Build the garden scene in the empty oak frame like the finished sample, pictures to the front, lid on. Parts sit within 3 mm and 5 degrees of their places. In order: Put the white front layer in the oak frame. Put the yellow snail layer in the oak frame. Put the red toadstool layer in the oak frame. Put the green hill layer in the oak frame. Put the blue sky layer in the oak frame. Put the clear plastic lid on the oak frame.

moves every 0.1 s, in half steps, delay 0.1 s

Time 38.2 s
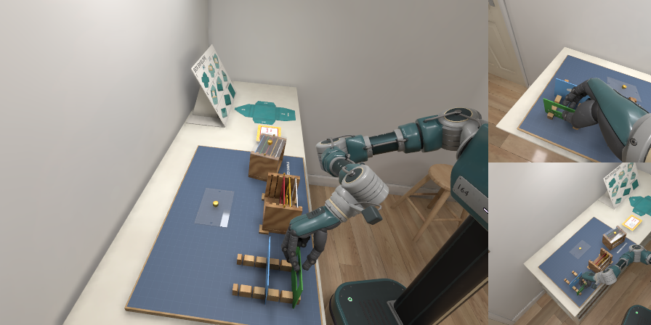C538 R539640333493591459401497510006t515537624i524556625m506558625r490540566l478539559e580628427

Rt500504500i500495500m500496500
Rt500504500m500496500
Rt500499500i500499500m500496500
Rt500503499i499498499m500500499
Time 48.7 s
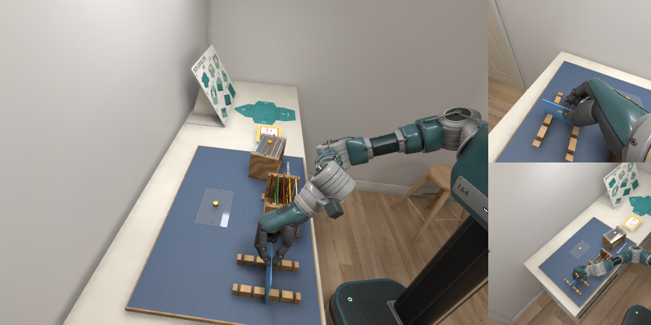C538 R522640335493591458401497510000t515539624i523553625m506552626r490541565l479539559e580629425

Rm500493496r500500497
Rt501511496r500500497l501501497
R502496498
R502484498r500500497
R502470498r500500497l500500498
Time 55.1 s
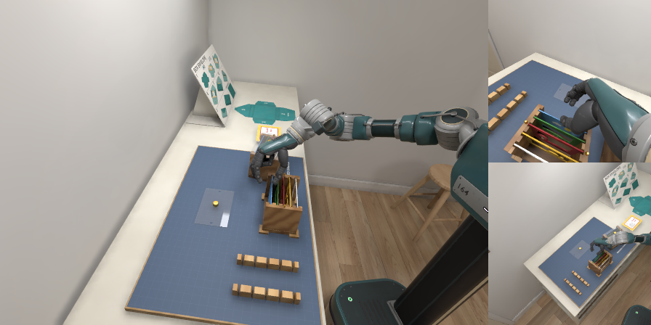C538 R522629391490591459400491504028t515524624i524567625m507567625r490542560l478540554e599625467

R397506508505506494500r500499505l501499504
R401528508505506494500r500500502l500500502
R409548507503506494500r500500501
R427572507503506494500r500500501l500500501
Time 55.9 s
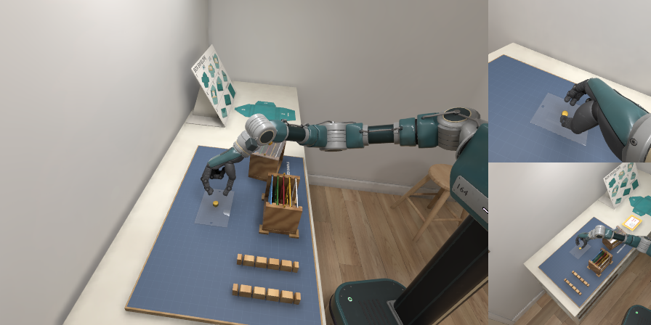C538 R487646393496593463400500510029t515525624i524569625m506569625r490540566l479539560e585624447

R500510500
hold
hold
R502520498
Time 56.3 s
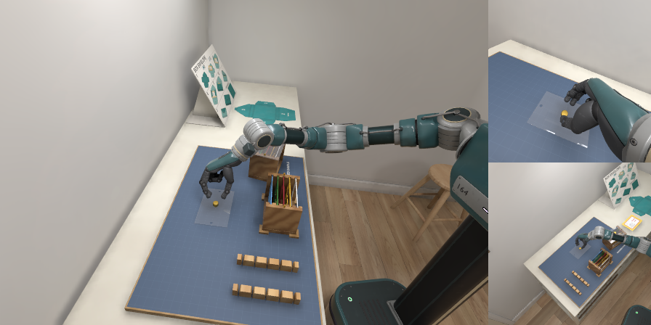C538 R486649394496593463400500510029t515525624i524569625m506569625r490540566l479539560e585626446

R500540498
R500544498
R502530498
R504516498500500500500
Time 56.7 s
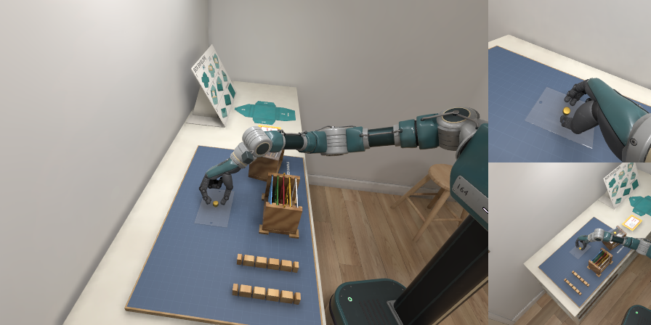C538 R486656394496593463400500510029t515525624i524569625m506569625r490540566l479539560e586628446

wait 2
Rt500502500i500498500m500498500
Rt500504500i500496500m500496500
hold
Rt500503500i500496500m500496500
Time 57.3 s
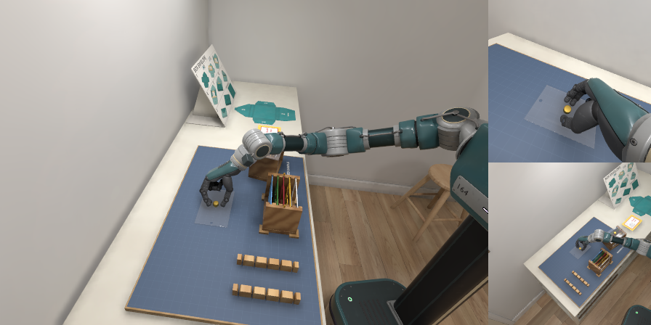C538 R486658394496593463400500510026t515526624i524567625m506567625r490540566l479539560e586629445

Rt500503500i500496500m500496500
Ri500496500m500496500
Rt500503500i500496500m500496500
Rt500503500i500496500m500496500
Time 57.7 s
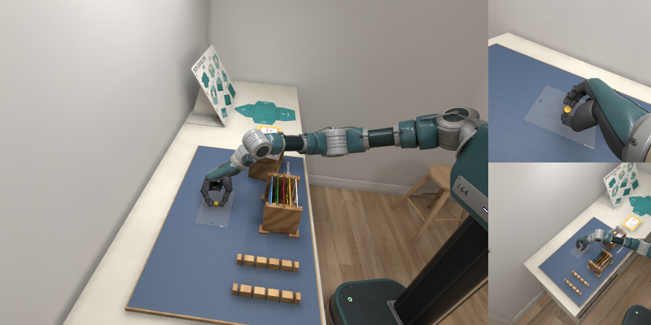C538 R486658394496593463400500510018t515529624i524563625m506563625r490540566l479539560e586629445

Rt500503500i500496500m500496500
Rt499499500i500496500m500496500
Ri500495500m500501500
Ri500495500
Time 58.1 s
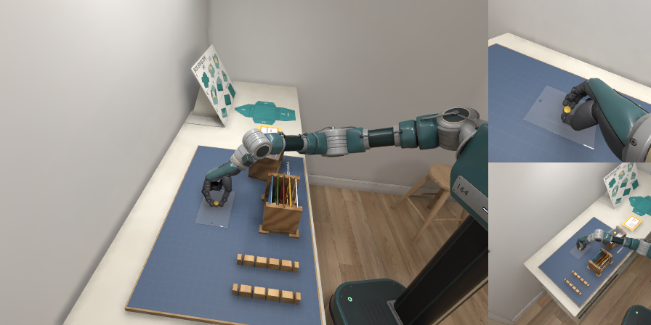C538 R486658394496593463400500510013t516531624i524558625m506559625r490540566l479539560e586629445

Rt500503500i499499500m500499500
Rt501508498i499499499m500496499r500500499l500500499
Rt501509498r500500497l501500497
Rt501509497i499497498m500496498
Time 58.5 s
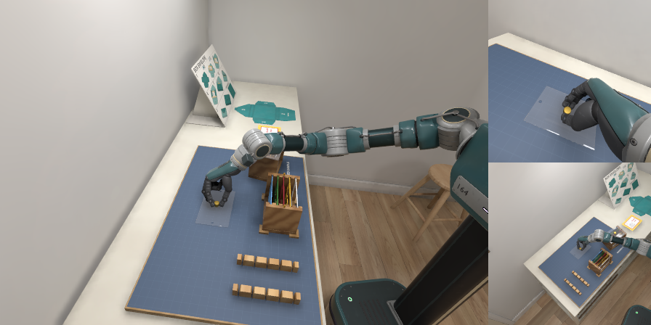C538 R486658394496593463400500510012t515530624i524556626m506559625r490540566l478539560e586629445

R502496498t501509498r500500497
R502486498i499496499m500495499r500500497l501500497
R502472498e494484503
R504450498m500495498r500500497
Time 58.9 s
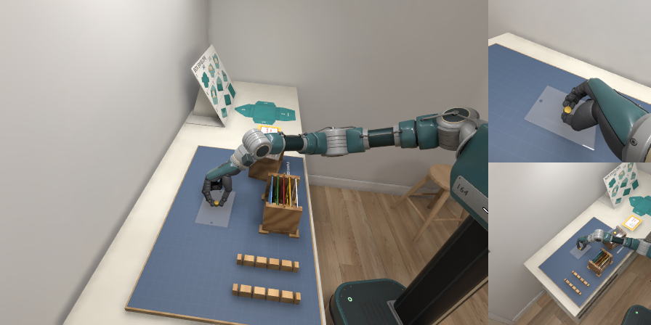C538 R486657394496593463400500510010t515532624i523556625m506559625r490540563l479539557e586629445

R506430499t501509497i499495498m499494497r500500497l500500498
R508412497t501511497l500500498
R510400497t501512497i499494498m499494497r500501497
R520398498l500501498
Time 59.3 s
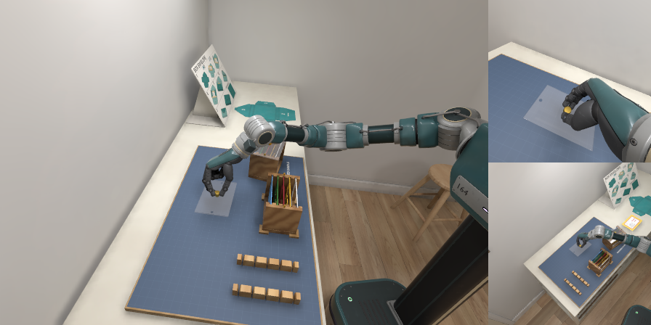C538 R486646394496593463400500510010t515532624i523556625m506558625r490540559l479539554e584623447

R535404495
R559426494502500500500r499501499
R581450490e520494540
R598476488502500502500m500493497r499501499l500501499
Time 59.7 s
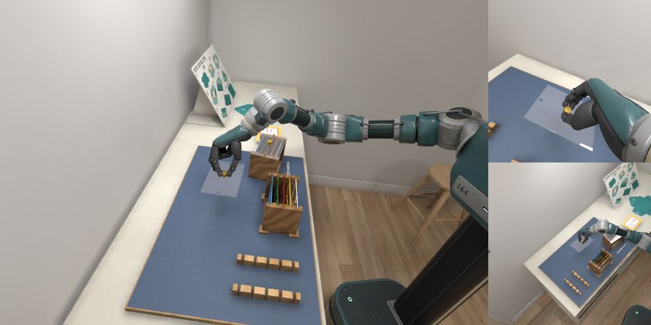C538 R494625393496593464401499510010t515532624i523556625m506558625r490541557l479540552e583617450

R602492488502500502500
R604500486
R604502486504498500500t500512496r500502499l500501500
R600506488
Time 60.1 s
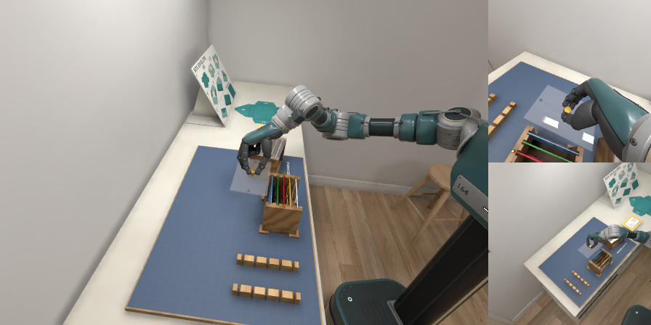C538 R511621392494593465401497511010t515532624i523556625m506558625r490542556l478541551e590620459

R594510489
R573516491
R549520493
R525514494
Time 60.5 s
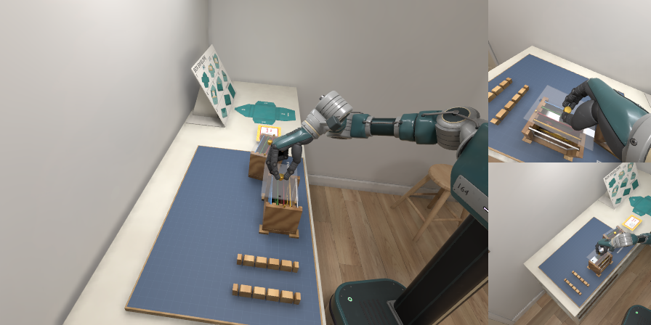C538 R533623390493594466401497510009t515532624i523555625m506558625r490543556l478542551e596622465

hold
hold
hold
R502500496
R501504494502498500500
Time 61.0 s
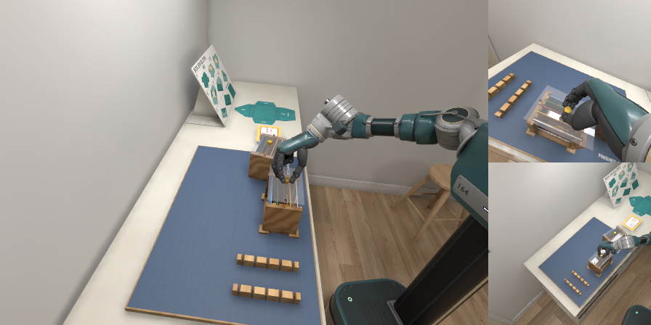C538 R535625389494594466401497510009t515532624i523555625m506558625r490543556l478542551e597623466

R501508494504498498500
R500510496
R502510498502498500500
R502510498
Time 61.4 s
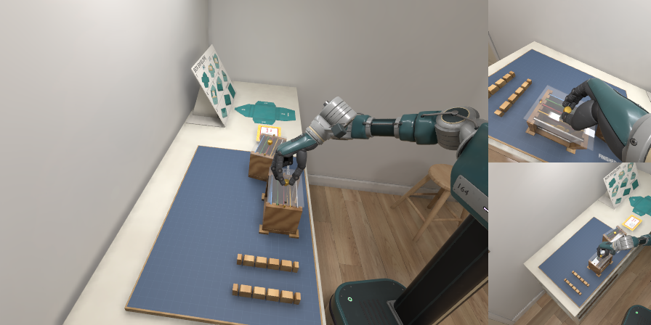C538 R535627389495595468400498509009t515532624i523555625m506558625r490543556l478542551e597624466

R502508498
R502508498
R502508498
R502508498
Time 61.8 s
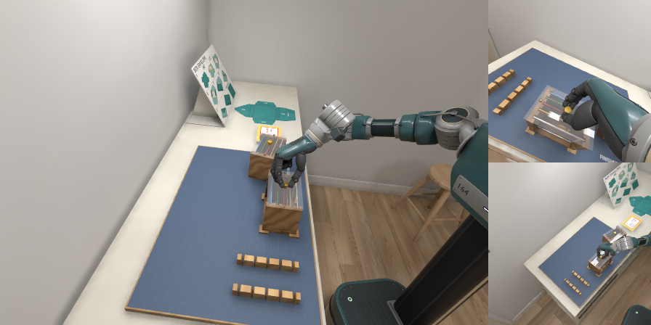C538 R535629389495595468400498508009t515532624i523555625m506558625r490543556l478542551e598625466

R502506498
hold
hold
Rt500509498i499496499m500495498
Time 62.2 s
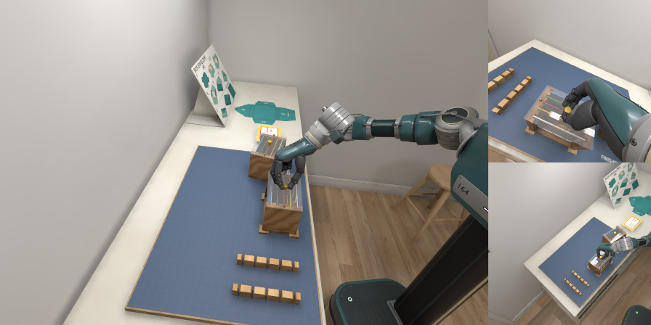C538 R535631389495595468400498508010t515532624i523556626m506558625r490543556l478542551e598625466

Rt500503499i500499499m500498499
R502498498t500499500i500501500m500501500
R502496498t500499500e499492506
R502494498t500498500i500502500m500502500
R502488498t500498500i500503500m500503500
R502472498t500495500i500507500m500507500r500499501l500499501
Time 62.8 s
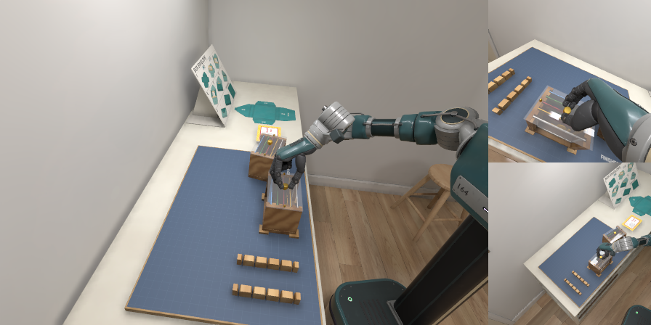C538 R535630389495595468400498508014t515530624i524557625m506560625r490543556l478542551e598624467

R504454498t500490500i500514500m500511500r500499502
R510438501500500504500t500487500i500516500m500514500r500498506l501498505
R520428504497502508500t500492500r500499504l501499503
R535420510493502511500r500498507l501499506
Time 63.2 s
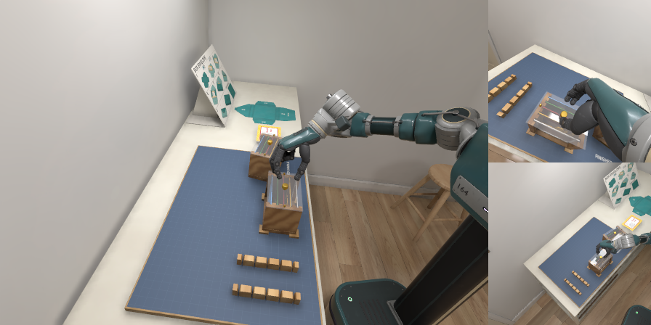C538 R536620389493594468400496508038t515519624i524572625m506573625r490542559l478540554e595621466

R549418515490502515500i500502500r500499505
R549432515493500513500r500499505l501499504
R537450510495500510500r500500502l500500502
R520474502l500500501
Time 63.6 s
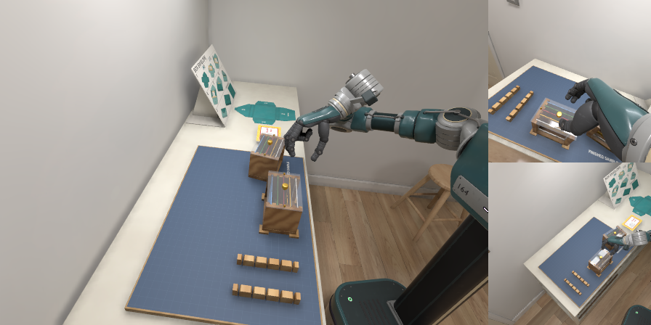C538 R544604392484591462401487510044t515517624i524576625m506576625r490540565l479539559e596616469

R508490499
R502498498500500500500
hold
hold
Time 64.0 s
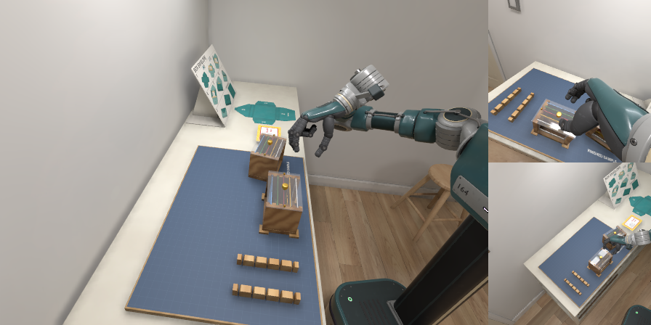C538 R546602392483591462402486510044t515517624i524576625m506576625r490540566l478539559e596615470

hold
hold
hold
hold
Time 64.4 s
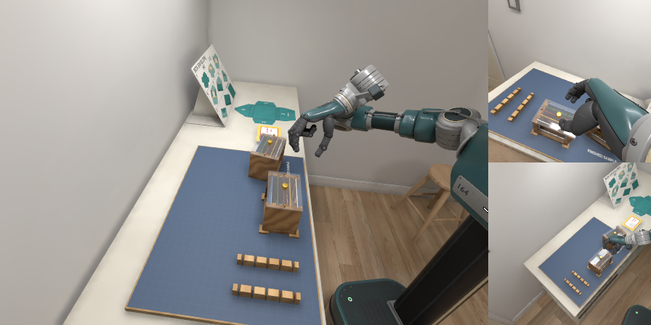C538 R546602392483591462402486510044t515517624i524576625m506576625r490540566l478539559e597615470

hold
hold
hold
hold
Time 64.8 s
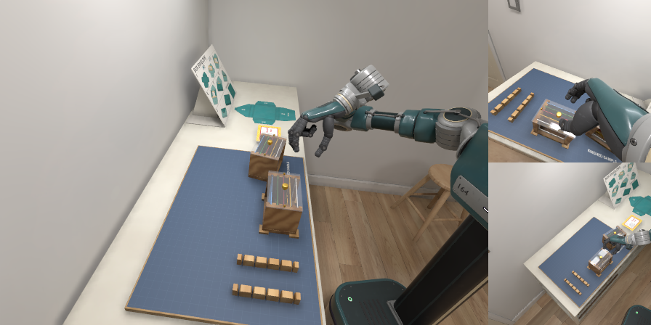C538 R546602392483591462402486510044t515517624i524576625m506576625r490540566l478539559e597615470

done
